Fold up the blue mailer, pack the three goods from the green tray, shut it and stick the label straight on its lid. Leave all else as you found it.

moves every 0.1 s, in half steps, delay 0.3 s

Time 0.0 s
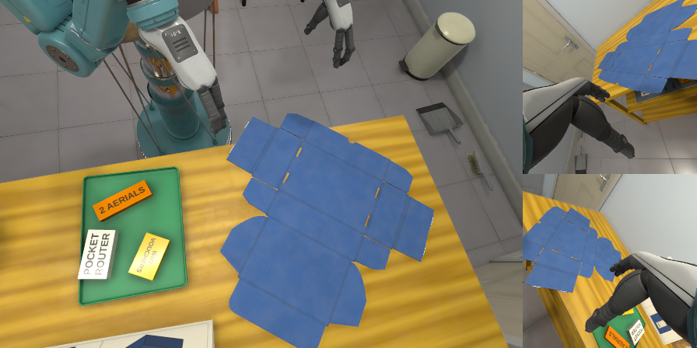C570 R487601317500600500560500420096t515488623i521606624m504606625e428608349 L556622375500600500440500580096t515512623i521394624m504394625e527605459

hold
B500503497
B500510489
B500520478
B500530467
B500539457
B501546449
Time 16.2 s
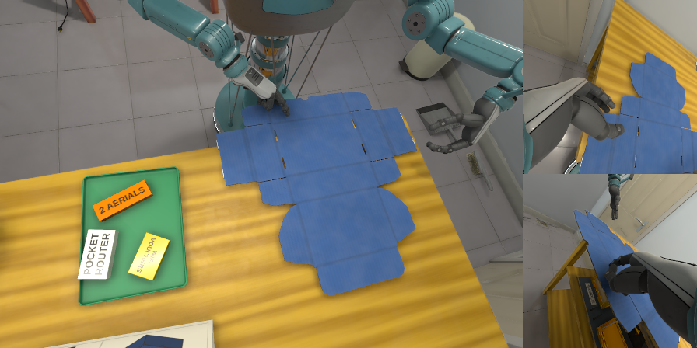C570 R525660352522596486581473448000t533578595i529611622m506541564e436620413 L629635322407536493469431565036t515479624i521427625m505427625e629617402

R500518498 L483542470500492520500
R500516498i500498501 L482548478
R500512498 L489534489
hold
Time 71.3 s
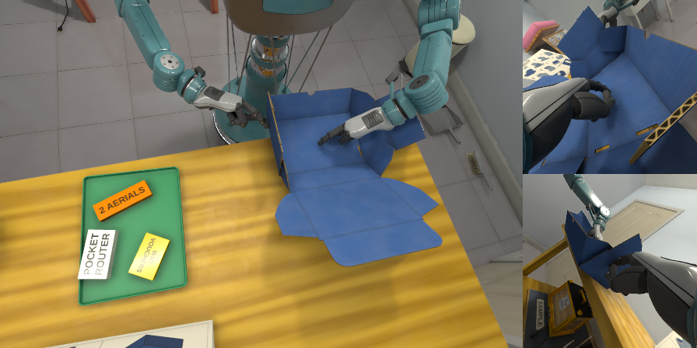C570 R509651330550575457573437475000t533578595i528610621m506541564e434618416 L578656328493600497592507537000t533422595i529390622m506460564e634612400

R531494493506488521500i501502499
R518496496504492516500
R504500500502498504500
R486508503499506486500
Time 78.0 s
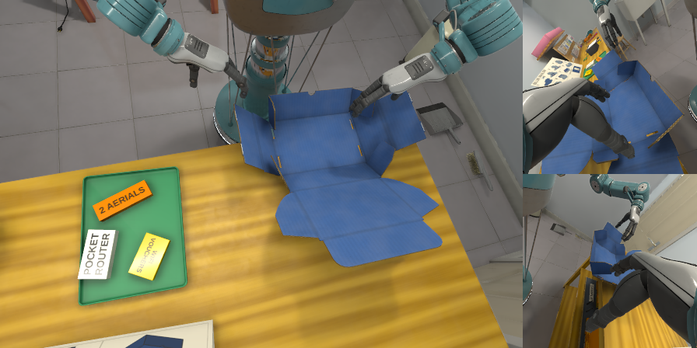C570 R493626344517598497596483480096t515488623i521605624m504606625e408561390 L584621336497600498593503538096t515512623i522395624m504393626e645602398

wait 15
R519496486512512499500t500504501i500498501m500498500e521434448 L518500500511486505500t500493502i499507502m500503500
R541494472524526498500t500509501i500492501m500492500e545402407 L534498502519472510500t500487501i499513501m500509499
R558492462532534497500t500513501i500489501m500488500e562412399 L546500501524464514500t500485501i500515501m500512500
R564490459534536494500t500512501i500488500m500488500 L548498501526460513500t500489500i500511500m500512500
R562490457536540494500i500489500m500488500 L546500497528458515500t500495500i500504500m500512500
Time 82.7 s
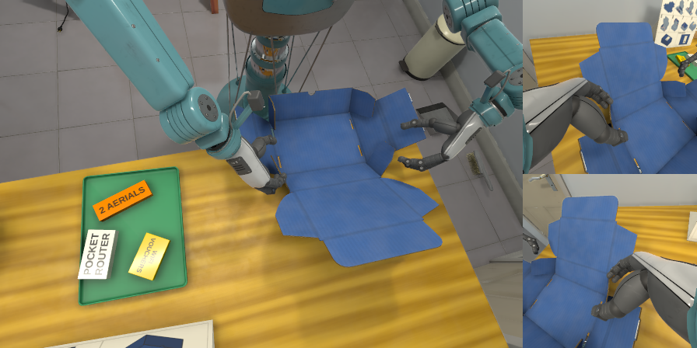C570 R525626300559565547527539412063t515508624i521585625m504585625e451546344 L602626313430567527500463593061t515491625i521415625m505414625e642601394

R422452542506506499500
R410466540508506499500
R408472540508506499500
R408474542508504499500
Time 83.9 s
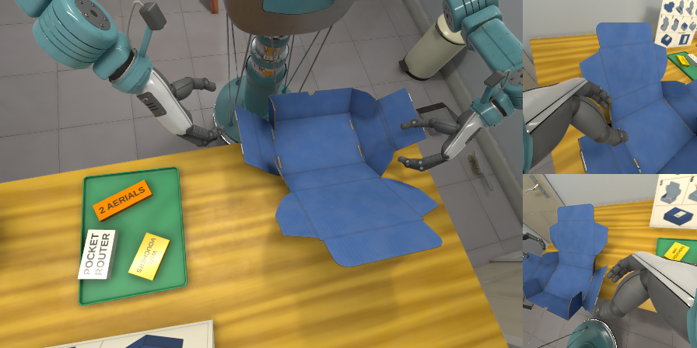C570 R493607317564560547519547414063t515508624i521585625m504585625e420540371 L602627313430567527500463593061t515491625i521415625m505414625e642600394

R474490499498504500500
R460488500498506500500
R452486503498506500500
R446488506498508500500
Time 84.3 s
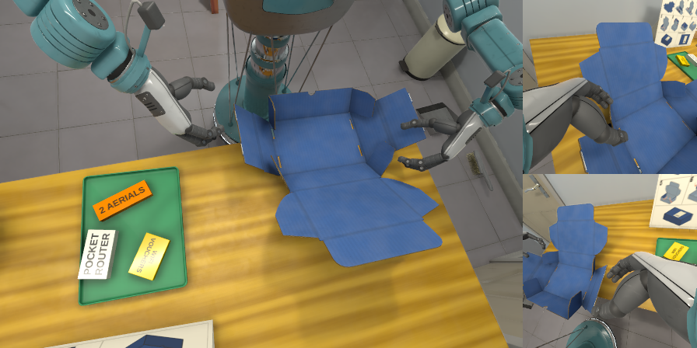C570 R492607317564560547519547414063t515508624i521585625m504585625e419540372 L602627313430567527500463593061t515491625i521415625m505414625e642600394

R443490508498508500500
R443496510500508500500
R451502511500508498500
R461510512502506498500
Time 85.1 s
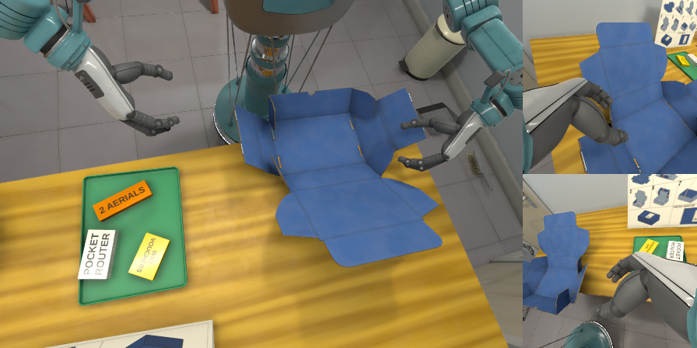C570 R472604319570560539510545411063t515508624i521585625m504585625e408559390 L602626313430567527500463593061t515491625i521415625m505414625e642600394

R543518489504496498500e539590470
R555512486502492500500e548580459
R563506483500492502500e553568452
R566498481498492502500e557554448
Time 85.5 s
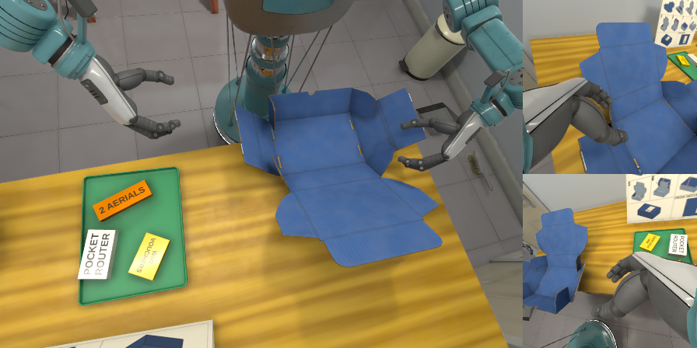C570 R473609319572557540511547413063t515508624i521585625m504585625e412580390 L602626313430567527500463593061t515491625i521415625m505414625e642600394

R564492481498492502500e555542448
R559488484498492502500e551528452
R551486487498494504500e546520459
R539488490498496504500e537512468
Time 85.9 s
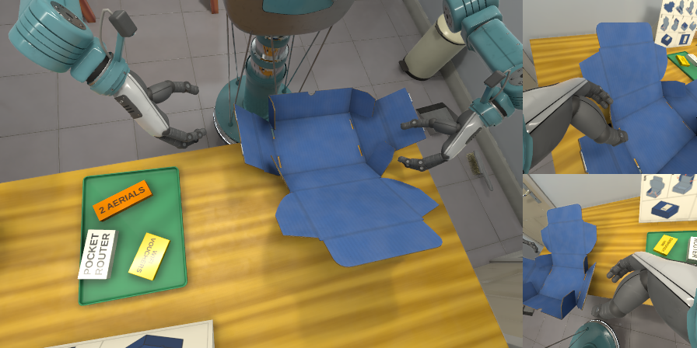C570 R486610316569557544516548414063t515508624i521585625m504585625e423595380 L602626313430567527500463593061t515491625i521415625m505414625e642600394

R527492493498496502500e524508479
R514496497
hold
R500498500
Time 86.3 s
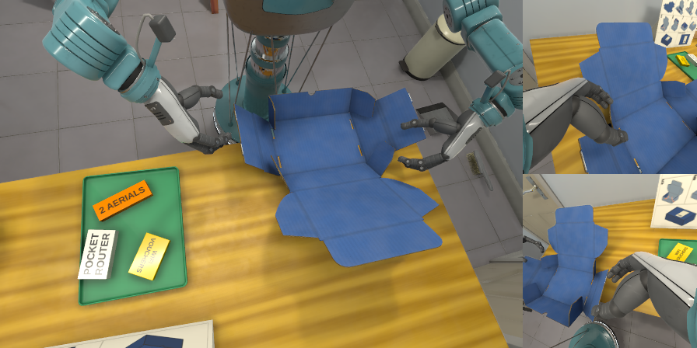C570 R497608313565560547518548414063t515508624i521585625m504585625e432599371 L602626313430567527500463593061t515491625i521415625m505414625e642600394

hold
hold
R533518489 L501504490506490503500
R568534479 L500510482513482507500
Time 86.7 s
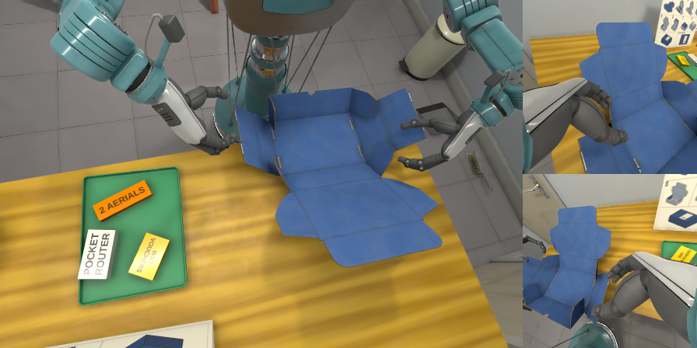C570 R499607313565560547519547414063t515508624i521585625m504585625e434600370 L602626313430567527500463593061t515491625i521415625m505414625e642600394

R587540471 L501512476515478507500
R583542467 L502510478513480507500
R572548462 L499506488508488503500
R562554453
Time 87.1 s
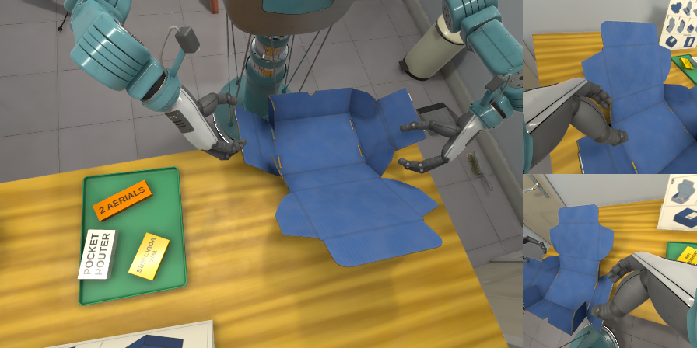C570 R505611311565560548519547414063t515508624i521585625m504585625e438602367 L602627311427564525495458591061t515491625i521415625m505414625e641600393

R553558444498502500500 L500500500500498500500
R542558443 L500500500
R525538465
R507514487
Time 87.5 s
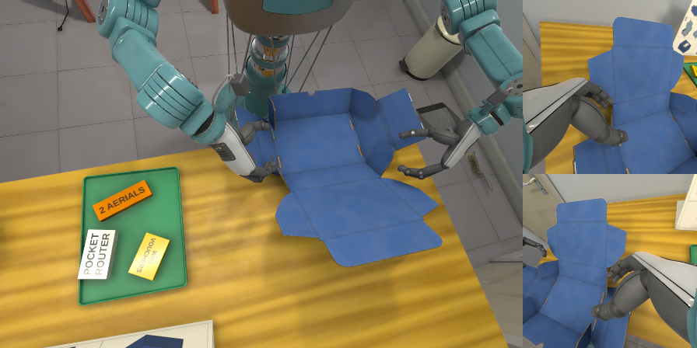C570 R521621302564560548520548414063t515508624i521585625m504585625e451605361 L602629308423560522488452587061t515491625i521415625m505414625e639600391

hold
hold
R500500500
hold
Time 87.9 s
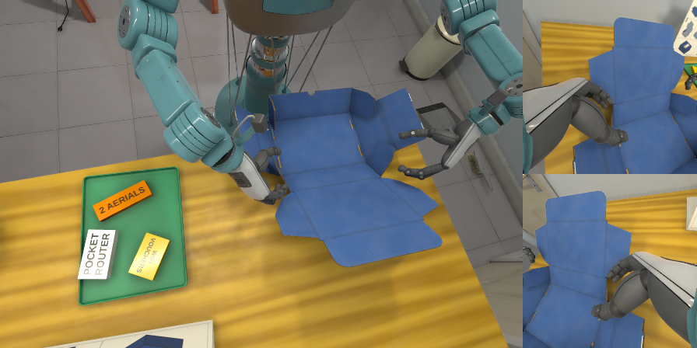C570 R527629295565560547519547414063t515508624i521585625m504585625e459605357 L602629308423560522487453587061t515491625i521415625m505414625e639600391

R498504504 L498504504
R497512514 L497512514
R496518521 L498518520
R495520525 L496520523
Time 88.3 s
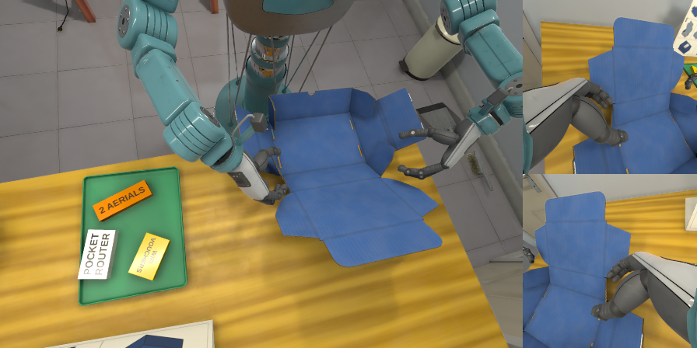C570 R527629295565560547519547414063t515508624i521585625m504585625e459605357 L602629308423560522488453587061t515491625i521415625m505414625e639600391

R502514520 L490516517
R515508512 L481508506
R525504507 L474502499
R529502505 L469500495
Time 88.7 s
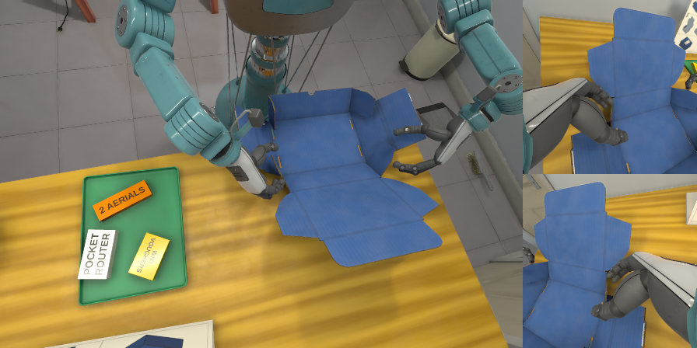C570 R526632299565560547519547414063t515508624i521585625m504585625e457607360 L601632312423560522487453587061t515491625i521415625m505414625e640603395

R525502505 L476504497
R517506504 L486508497
R505508510498500500500 L493508507498502500500m499500500
R496504521494500499500 L494502521494502499500
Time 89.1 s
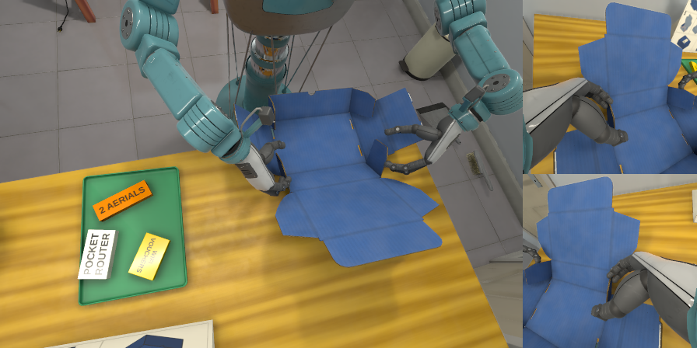C570 R531633301565560547519547414063t515508624i521585625m504585625e458609361 L596633312423560522487453587061t515491625i521415625m504414625e639605395

R493502531490500499500m499500500 L493500533490500497500
R494502537488500499500i500501500 L492502537488500497500
R496504537492498499500 L492504535492500499500
R496506535496498498500 L491504533496500500500m501500500
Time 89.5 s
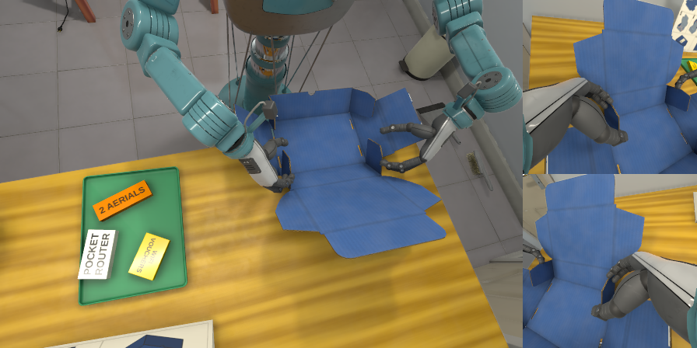C570 R532633303565561544519544412063t515508624i521585625m504585625e458610363 L594633315424561520488456589062t515491625i522415625m504414625e639606397

R497506532498500500500i499502500m501500500 L493504531498500500500
R495506531 L493506531i499499500
R495508529504500502500 L493508531504500500500
R495510529i498503500 L495508529
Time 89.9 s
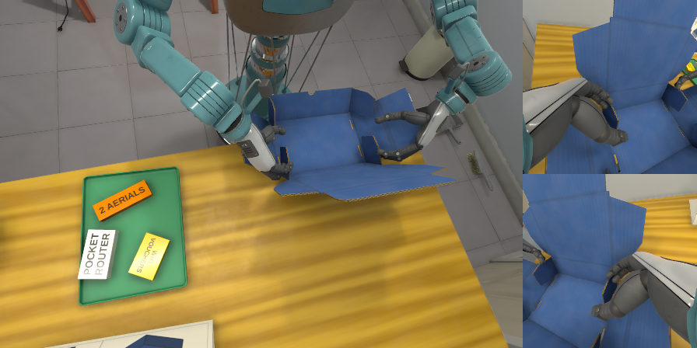C570 R531633310566563541520537409062t515508624i522584625m503585625e453613369 L593633321424563515487462592061t515491625i522415625m504414625e642610405

R495512529504500502500 L495510527506502501500i499498500
R493514527504500502500 L497512526
R494512519 L496512521
R497510510 Li498499500
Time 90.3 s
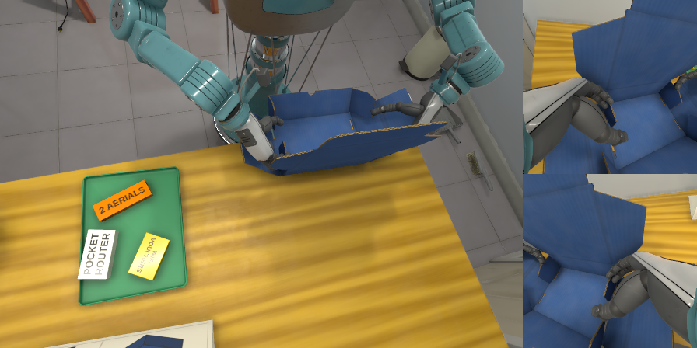C570 R530634316566563541519538410062t515508624i522584626m504586625e450615373 L591634327424563516487461591061t515491625i521415625m504414625e644611411

R498510504504498502500
Ri497500500
hold
R498508504i497499500 L505490506
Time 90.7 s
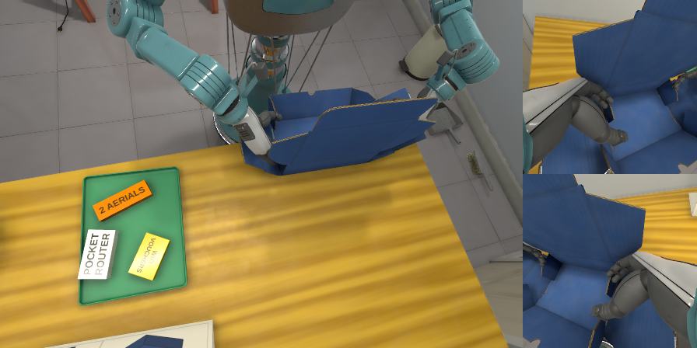C570 R530635319566563541520538410064t515508624i522587625m504586625e448616376 L591635330424562517488461591062t515491625i522414625m504414625e645612413

R499510506i496499500 L511456509i497501499
R497510506 L513436527492498497500
Ri496498500 L502442560473498495500i501501500
Rm500500501 L497464589461500492500
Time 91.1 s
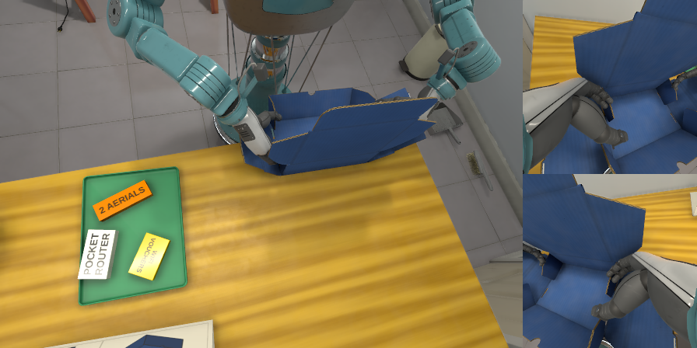C570 R530635319566563542520539410064t515508624i522587625m504585625e448616376 L591633331424562517488460591062t515491625i520414625m504414625e645612414

L496484601455500493500
L498504601455500493500i501500500e536468651
Ri496498499m500501500 L498522597457500492500e539440643
Ri496497499 L496534593459500492500e529428628
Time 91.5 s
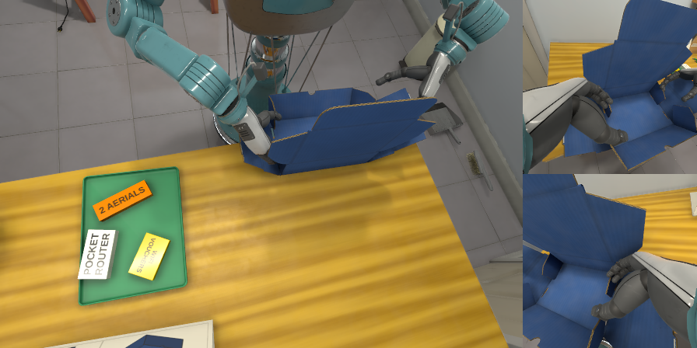C570 R530635320566563542520538410064t515508624i522587626m504585625e447616376 L592623344427568503485480597061t515491625i521415625m504414625e652610426

L491546589457502492500e504444618
L488546580461502494500e479470603
Ri496498500 L491530549479502496500e478490561
Rm501502501
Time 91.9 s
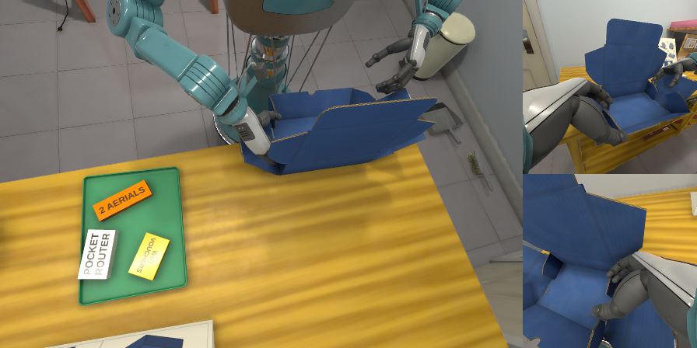C570 R530635320566563542520539410063t515508624i521586625m503585625e447616376 L592628363431570480484513598061t515491625i521415625m504414625e659600456

L500502498500500500500
hold
Rm501504501 L500500500
Ri496499501 L502504498
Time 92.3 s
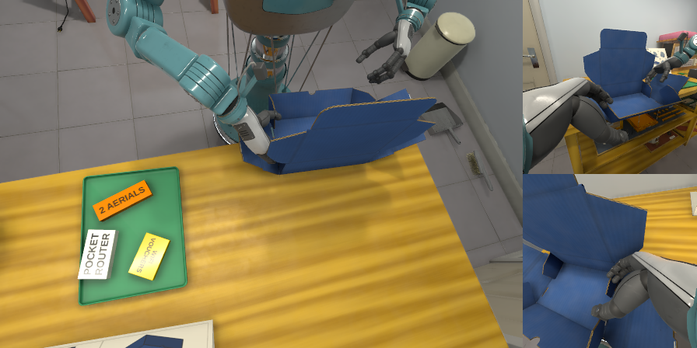C570 R530635320566563542520539410062t515508624i521585625m503584625e447616376 L591633372433568471486526595062t515491625i521415625m504414625e656596470

Rm502504501 L505512487500502500500
Rm502504500 L506520477
Ri496499500m502504500 L507524471502502500500
Rm502504500 L503522476502502500500
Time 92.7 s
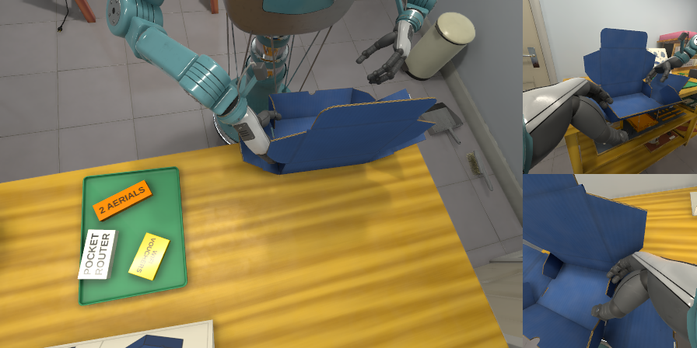C570 R529635320566563542520539410062t515508624i521585626m503584625e447615376 L591634371432568471486526595062t515491625i521415625m504414625e656596470

Ri496500499 L490512483
L477504490
Rm502504501 L471500493
Ri496500500m502504501 L473500491
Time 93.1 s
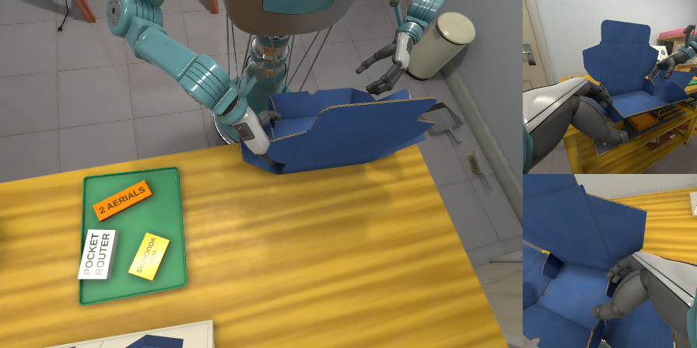C570 R529635320566563542520539410062t515508624i521584626m504585625e447615376 L592638366432568473488526596062t515491625i521415625m504414625e657598464

L484498484504502502500
Ri496501500 L496498478510502501500
R500510502m502504501 L503498474512500503500m499500500
Ri496501499 L501498474514500503500
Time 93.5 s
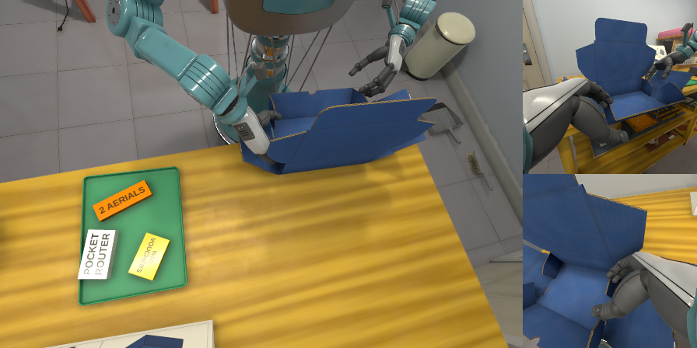C570 R529635320566563542520539410063t515508624i521585626m504585625e447615376 L586638364432568473487525596061t515491625i521415625m504415625e653604463

L501498474516500502500
L501500474518500502500i499500500
L503502476521500504500
L503502476521500504500m501500500
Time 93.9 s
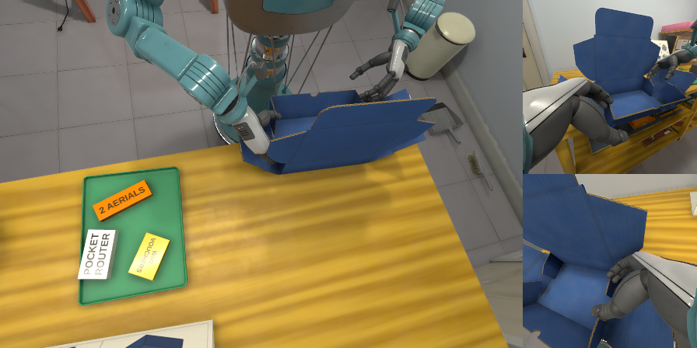C570 R529635320566563542520539410063t515508624i521585625m504585625e447615376 L586637359431569480488516598061t515491625i522415625m504415625e655605455

L503504476520500502500
L503506476520500502500i499500501
L503510476519500504500i498500501
Ri496502500m503505502 L504510479516500502500
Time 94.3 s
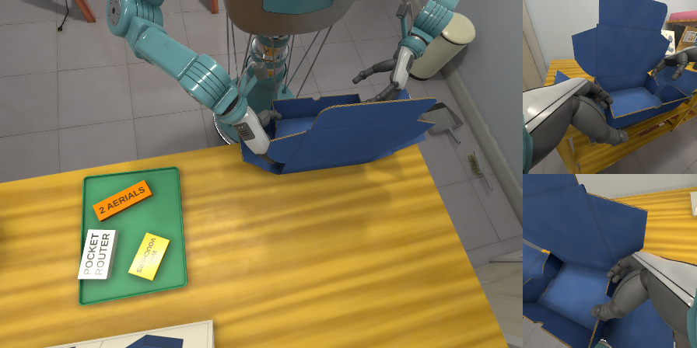C570 R529635320565563542520539410063t515508624i521585625m504585625e447615376 L587637355429570489487502599061t515491625i522414625m504415625e657605446

L501506490510500501500m500499501
L500504498
L500506500
Ri495502500 Li498500499
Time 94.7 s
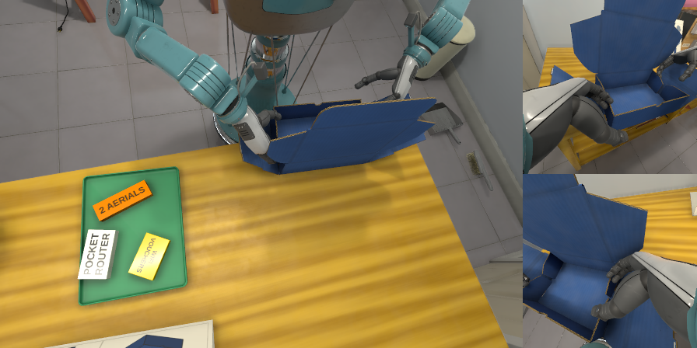C570 R529635320565563542520539410063t515508624i521585625m504585625e447615376 L587638350428569498488490599061t515491625i522414626m504415625e657605439

R500510502502500502500
R499514506492502501500 Li498500499m501498500
R499516508484504500500m502505501
R497518508482504500500m502505501
R497520506482504500500
R497520506480504500500
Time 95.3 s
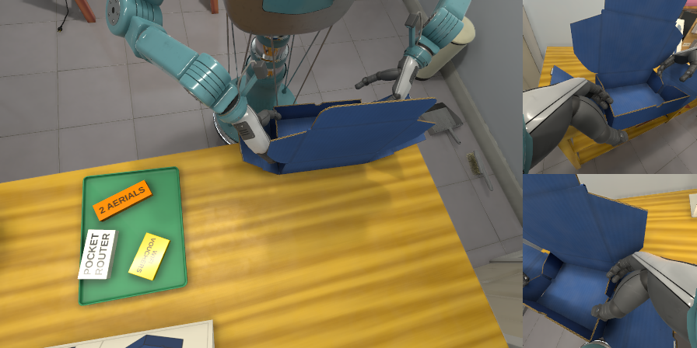C570 R529635320566564539520536409063t515508624i521585626m504585626e447616377 L588638350428569498488490599061t515491625i522415625m504415625e657605438

R497522506478504500500
R496522504478504500500i495501499m501505500
R496522502480504500500 Li497501500
R496518500m500505500
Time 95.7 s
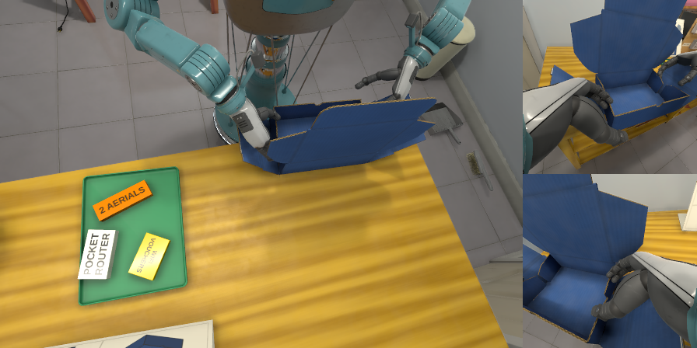C570 R529637321568569526518519404063t515508624i521586626m505585626e444618384 L588638350428569498488490599062t515491625i522414625m504415625e657605438

hold
hold
Rt497501500m500505501
Rt496501500i496500500 L502496500i497502501
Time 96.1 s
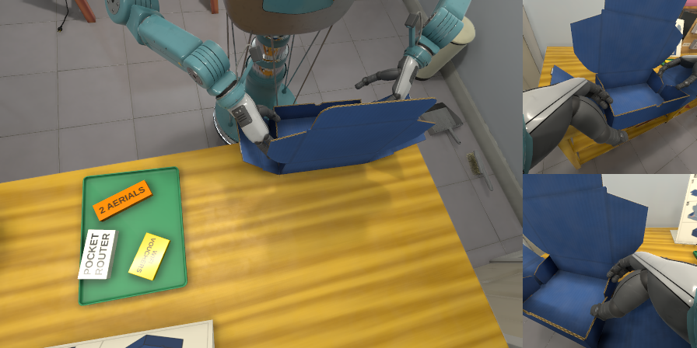C570 R529638322569571514516504401063t517508625i521586625m505585625e443620391 L588638350428569498488490599062t515491625i521414625m504414625e657605438

L508470501
Ri496499500 L520444500500500496500i499502500m501500500
R496514498502500502500t495501499 L544436497491502487500t500495500i502503500m500503500
L560442496484508478500t500501500i502498500m499501500
L560454494481522472500t500501500i501499500m499501500
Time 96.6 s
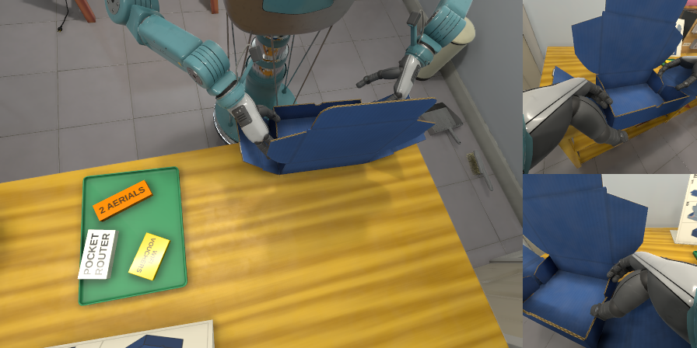C570 R529638322569570514516504401064t517508625i521586625m504586625e443620391 L588636351428569498488489599062t515491625i519415626m504413625e658604438

L554466492479536470500t500502500
Rt494502500m501503501 L550474493479544472500
Ri497499500 L552478493477548476500
L557484490474548481500
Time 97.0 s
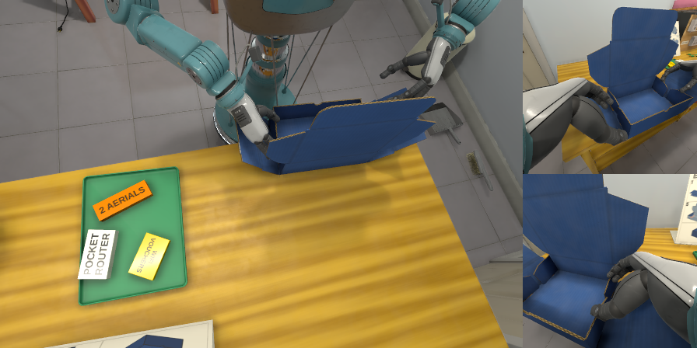C570 R529638322570570514516504401064t517507624i520586625m504587625e442620391 L599624350438578496494501600060t515491625i521415626m504415625e666592439

Rt493499500i497502500m501506500 L565494489469546487500
L571510489461544494500
L573526488456536499500
Rt493498500i497503500 L569540489450526503500
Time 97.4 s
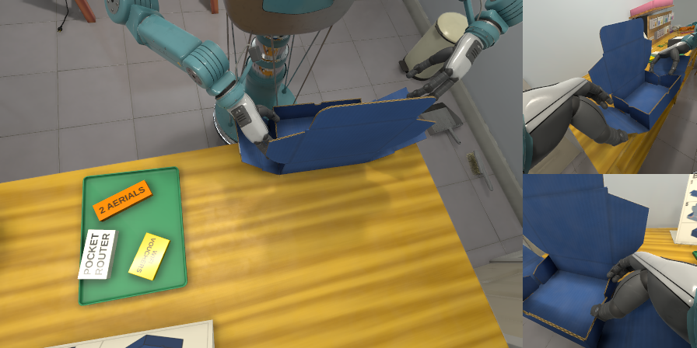C570 R529638322570570514516504401064t517507624i520586625m504586626e442620391 L611619349453588499528516595061t515491625i521415626m504415625e669584438

Rm501505501 L555550490444514506500
Rt492497500 L525562489442504506500
Rt492497499i497503500 L495572488446500504500
Rt493496499i498503500m501503501 L468576485458504500500
